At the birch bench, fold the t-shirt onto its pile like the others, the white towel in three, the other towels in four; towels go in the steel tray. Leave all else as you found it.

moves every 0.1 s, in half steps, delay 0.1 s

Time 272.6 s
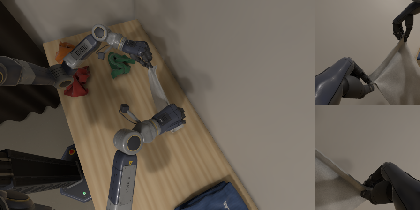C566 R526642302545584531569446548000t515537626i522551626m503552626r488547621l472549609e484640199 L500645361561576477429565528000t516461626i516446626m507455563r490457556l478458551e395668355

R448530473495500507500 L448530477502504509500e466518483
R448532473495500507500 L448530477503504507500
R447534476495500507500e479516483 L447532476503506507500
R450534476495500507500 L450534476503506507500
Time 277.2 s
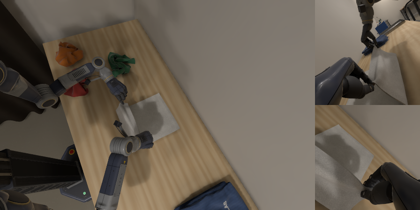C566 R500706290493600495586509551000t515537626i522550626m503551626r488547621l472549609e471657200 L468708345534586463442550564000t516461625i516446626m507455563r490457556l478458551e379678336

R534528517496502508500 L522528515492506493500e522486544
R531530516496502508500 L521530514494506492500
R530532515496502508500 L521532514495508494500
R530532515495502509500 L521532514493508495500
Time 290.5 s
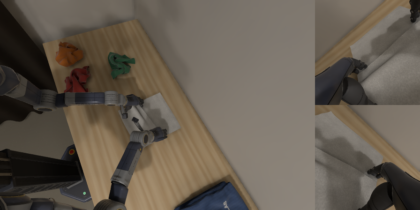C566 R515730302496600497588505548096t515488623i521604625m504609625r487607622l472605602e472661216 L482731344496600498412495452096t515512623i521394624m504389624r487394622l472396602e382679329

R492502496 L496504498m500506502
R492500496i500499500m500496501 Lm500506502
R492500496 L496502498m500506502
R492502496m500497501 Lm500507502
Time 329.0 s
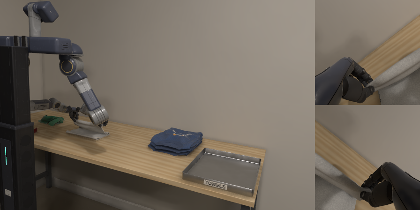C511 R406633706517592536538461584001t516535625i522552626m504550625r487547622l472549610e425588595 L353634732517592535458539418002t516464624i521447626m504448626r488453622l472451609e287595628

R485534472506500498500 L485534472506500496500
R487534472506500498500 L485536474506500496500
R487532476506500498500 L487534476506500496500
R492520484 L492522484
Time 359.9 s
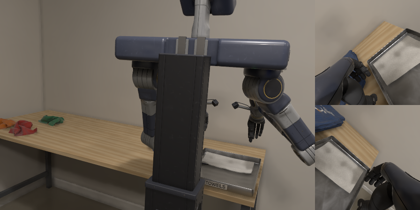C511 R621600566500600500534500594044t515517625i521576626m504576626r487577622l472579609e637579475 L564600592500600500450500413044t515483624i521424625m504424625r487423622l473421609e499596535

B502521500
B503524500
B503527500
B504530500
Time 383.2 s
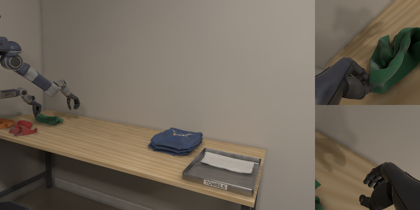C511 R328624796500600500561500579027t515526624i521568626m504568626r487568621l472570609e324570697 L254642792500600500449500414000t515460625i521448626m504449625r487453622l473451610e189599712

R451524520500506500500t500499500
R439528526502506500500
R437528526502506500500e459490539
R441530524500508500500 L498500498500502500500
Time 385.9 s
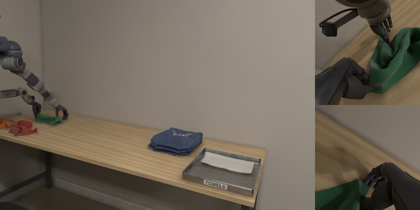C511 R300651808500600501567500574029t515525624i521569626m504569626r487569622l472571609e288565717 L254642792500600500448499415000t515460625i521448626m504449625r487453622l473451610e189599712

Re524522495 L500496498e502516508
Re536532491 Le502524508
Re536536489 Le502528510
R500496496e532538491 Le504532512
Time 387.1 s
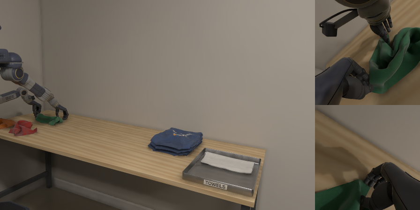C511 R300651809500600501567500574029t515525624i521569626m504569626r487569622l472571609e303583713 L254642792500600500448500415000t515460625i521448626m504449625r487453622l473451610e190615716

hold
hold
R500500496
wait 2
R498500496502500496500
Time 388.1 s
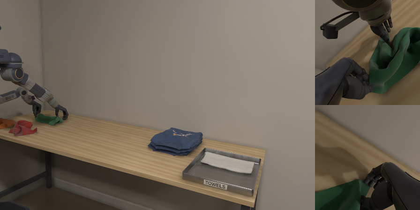C511 R300651808502600502567497574029t515525624i521569626m504569626r487569622l472571609e303584713 L254642792500600500448499415000t515460625i521448626m504449625r487453622l473451610e190615715

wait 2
R500502498
hold
R500502496
R500504496
hold
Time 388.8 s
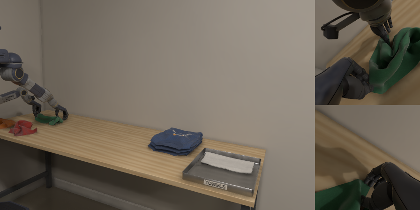C511 R299651808502600502567497574029t515525624i521569626m504569626r487569622l472571609e303584713 L254642792500600500448500415000t515460625i521448626m504449625r487453622l473451610e190615716

hold
R500506498
hold
hold
Rt501503501i500495500m500495500r500496500l500496500
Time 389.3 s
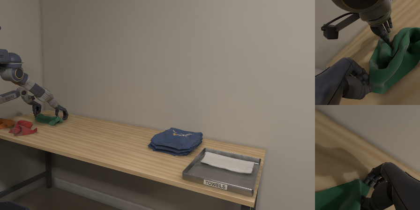C511 R299651809502600502567497574029t514525624i521569626m504569626r487569622l472571609e302584713 L254642792500600500448500415000t515460625i521448626m504449625r487453622l473451610e191615716

R500506494t501504501i500494500m500494500r500495500l500495500
Rt501505500i500494500r500495500l500495500
R498508492t501506500i500493500m500494500r500495500l500495500
R498508492t501507500i500493500m500494500r500495500l500495500
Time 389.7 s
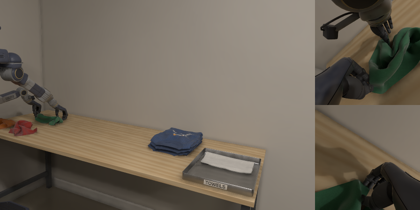C511 R299651808501600502567497574019t514528625i521562626m504563626r487563622l472565609e303584713 L254642792500600500448500415000t515460625i521448626m504449625r487453622l473451610e191615716

R498506492i500493500m500494500r500495500l500495500
R498506492t501507499i500493499m500494499r500495500l500495500
R498508492t501507499i500493499m500494499r500495500l501495500
R498508492t500507499i500494499m500494499r500495500l501495500
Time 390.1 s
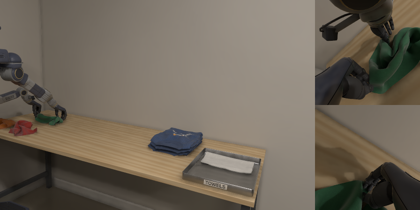C511 R298651807501600502567497574005t514534625i521553625m504555625r487557622l472559609e303585712 L254642792500600500448499415000t515460625i521448626m504449625r487453622l473451610e191615716

R498508492i500495500m500495500r500495500l500495500
Rt500505500i500496499m500495500r500495500l500495500
R500506494t500505500i500496499m500495500r500495500l500495500
R500508494t500501500i500498500m500499500r500494500l500495500
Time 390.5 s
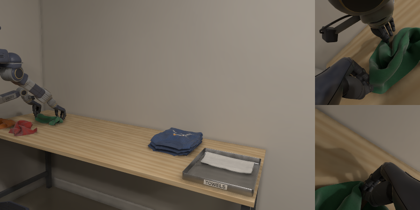C511 R298651807502600503567497574000t515537625i521549625m504552626r487551622l472553609e303585712 L254642792500600500448500415000t515460625i521448626m504449625r487453622l473451610e191615716

Rt501507498i500497500m500497499l500496500
Rt501512496i499495498m501496498
R500508494t501514496i499494498m501495498
hold
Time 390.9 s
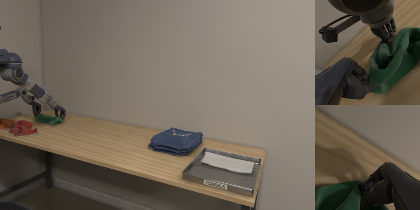C511 R298651807502600503567497574000t515539625i521547624m504552626r487547622l472549609e303585711 L254642792500600500448500415000t515460625i521448626m504449625r487453622l473451610e191615716

Rt501513496
hold
Ri500495498m500494498
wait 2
Ri499494498
hold
R502502494
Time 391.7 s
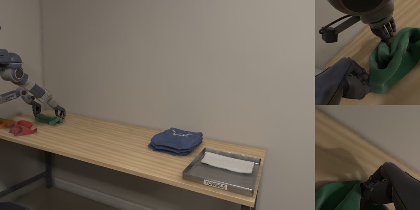C511 R298651807502600503567497574000t514539625i521547625m503551626r487547622l472549609e303585711 L254642792500600500448500415000t515460625i521448626m504449625r487453622l473451610e191615716

R504492494498500500500
R504484494498500502500t502513496
R506478496498498502500
R506478494
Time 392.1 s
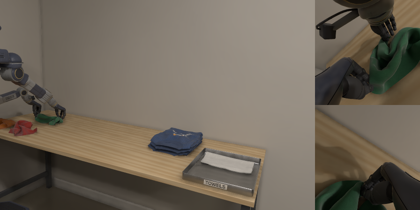C511 R299649806501600501567499574000t514540625i521548625m503551626r487547622l472549609e305585711 L254642792500600500448499415000t515460625i521448626m504449625r487453622l473451610e191615716

R508478492500496500500m501494497
R510480492500496500500
R510480494500496500500
R508484496
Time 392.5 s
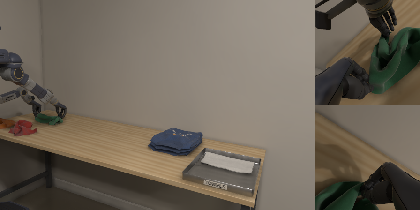C511 R301645805501600501565499576000t515540625i522548625m504551626r487547622l472549609e309585709 L254642792500600500448499415000t515460625i521448626m504449625r487453622l473451610e190615715

R504492496500498500500
hold
hold
hold
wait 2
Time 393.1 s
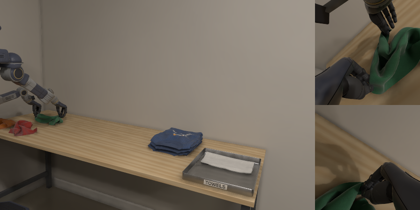C511 R301644805501600501564499577000t515540625i522548625m504550626r487547622l472549609e310585709 L254642792500600500448499415000t515460625i521448626m504449625r487453622l473451610e190615716

hold
R504482490500498500500 L500486500
R505468484502496500500 L500472502502500498500
R507462480502494500500 L500466502
R509464480502494498500 L500466502502500498500
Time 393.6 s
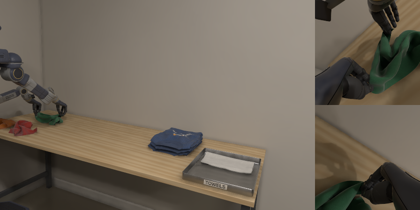C511 R302638802501600502562498579000t515540625i522548625m504550626r487547622l472549609e313586706 L254637793500600500448501415000t515460625i521448626m504449625r487453622l473451610e191615717

R509464480502494498500 L500466502504500498500
R507464480 L500466504
R507460478502494500500e526496487 L500464504502500498500
R507458476502492498500 L500462504504498498500
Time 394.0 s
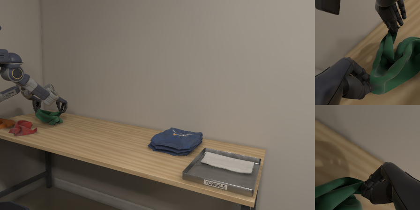C511 R304630798502600503558496581000t515540625i522548625m504550626r487547622l472549609e319587702 L255630794502600502448503415000t515460625i521448626m504449625r487453622l473451610e192614719

R507456474504492498500 L500456504506498498500
R505452472506492498500 L500454504506500498500
R505452468506492496500 L500452506506500496500
R505452468504492496500 L500452506504498496500
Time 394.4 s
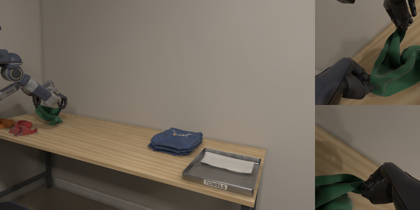C511 R306620792504600508553491584000t515540625i522548625m504550626r487547622l472549609e324588696 L255620796504600507449508415000t515460625i521448626m504449625r487453622l473451610e193613723

R505452470504492498500 L500450506504498496500
R507450470504492498500e525492481 L502450506506500498500
R505450472506492496500e525490483 L502448506506500498500
R505446474506492496500 L500446506506498496500
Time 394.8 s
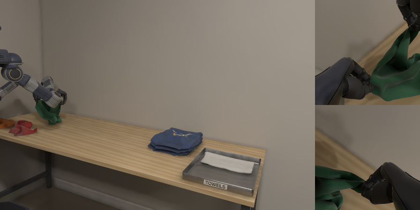C511 R307609786506599512548487587000t515540625i522548625m504550626r487547622l472549609e329587692 L256609798506599511450512415000t515460625i521448626m504449625r487453622l473451610e195611728

R503442476508492496500 L498442504508498494500
R501438480510494496500 L498438504510500494500
R501434482510496494500 L500436504512500494500
R501434482510494494500e518480497 L500434504512498494500
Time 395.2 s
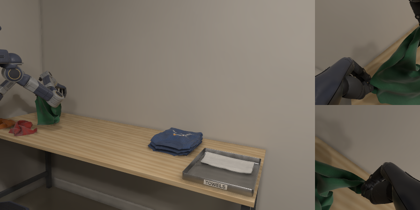C511 R308596782509598519543479588000t515540625i522548625m504550626r487547622l472549609e332585690 L256596799511598518451521415000t515460625i521448626m504449625r487453622l473451610e197608733

R501434482512494496500e518480495 L498434504510498494500
R501434482512496496500e516480497 L500434504510500494500
R501434484512494494500 L500434504512500494500
R501434484510494494500 L500434504512500494500
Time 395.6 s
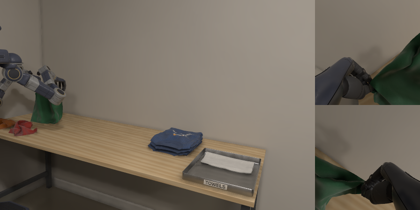C511 R309582779512595528538469587000t515540625i522548625m504550626r487547622l472549609e336580689 L256582801515595526453530417000t515460625i521448626m504449625r487453622l473451610e200604739

R499434482510496496500 L500434504510498494500
R499438484510496496500 L500438504510498494500
R502462490506496498500 L498462502
hold
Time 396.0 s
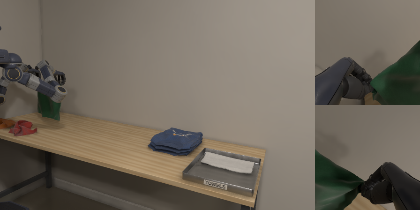C511 R310570777513593535534463586000t515540625i522548625m504550626r487547622l472549609e338577689 L257570802518593532455537419000t515460625i521448626m504449625r487453622l473451610e203599744

R498498498 L498498498
R498500498
hold
hold
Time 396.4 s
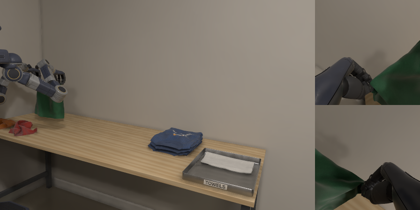C511 R310570777513593535534463586000t515540625i522548625m504550626r487547622l472549609e338577689 L256570802518593532455537419000t515460625i521448626m504449625r487453622l473451610e203599744

hold
hold
hold
hold
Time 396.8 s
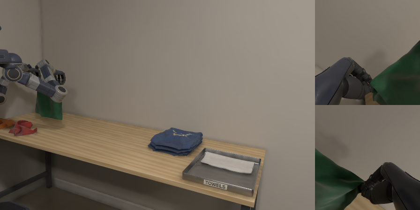C511 R310570777513593535534463586000t515540625i522548625m504550626r487547622l472549609e338577689 L256570802518593532455537419000t515460625i521448626m504449625r487453622l473451610e203599744

hold
hold
hold
hold
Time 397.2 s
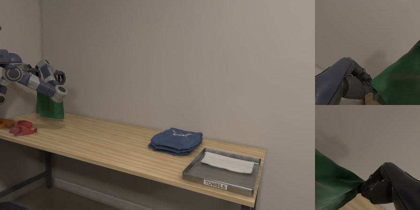C511 R310570777513593535534463586000t515540625i522548625m504550626r487547622l472549609e338577689 L256570802518593532455537419000t515460625i521448626m504449625r487453622l473451610e203599744

hold
hold
hold
hold
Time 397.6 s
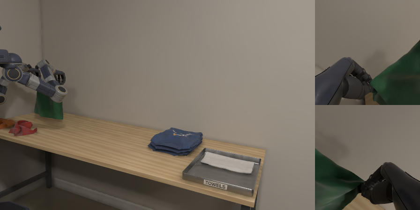C511 R310570777513593535534463586000t515540625i522548625m504550626r487547622l472549609e338577689 L256570802518593532455537419000t515460625i521448626m504449625r487453622l473451610e203599744

hold
hold
hold
hold
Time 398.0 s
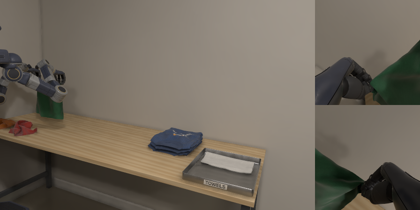C511 R310570777513593535534463586000t515540625i522548625m504550626r487547622l472549609e338577689 L256570802518593532455537419000t515460625i521448626m504449625r487453622l473451610e203599744

hold
hold
hold
hold
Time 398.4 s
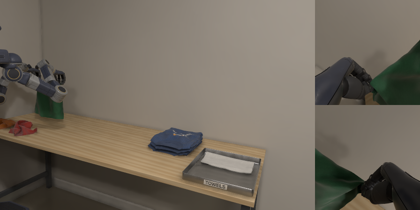C511 R310570777513593535534463586000t515540625i522548625m504550626r487547622l472549609e338577689 L256570802518593532455537419000t515460625i521448626m504449625r487453622l473451610e203599744

hold
hold
hold
hold
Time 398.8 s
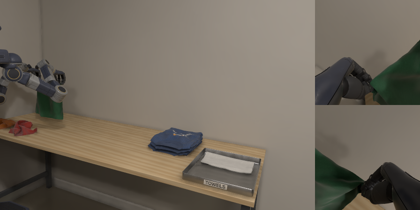C511 R310570777513593535534463586000t515540625i522548625m504550626r487547622l472549609e338577689 L256570802518593532455537419000t515460625i521448626m504449625r487453622l473451610e203599744

hold
hold
hold
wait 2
B500498500
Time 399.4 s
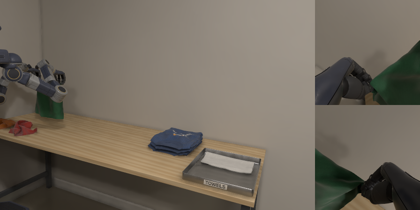C511 R310570777513593535534463586000t515540625i522548625m504550626r487547622l472549609e338577689 L256570802518593532455537419000t515460625i521448626m504449625r487453622l473451610e203599744

B500493500
B500484500
L504498496 B501475500
R508500494502500500500 B501466500
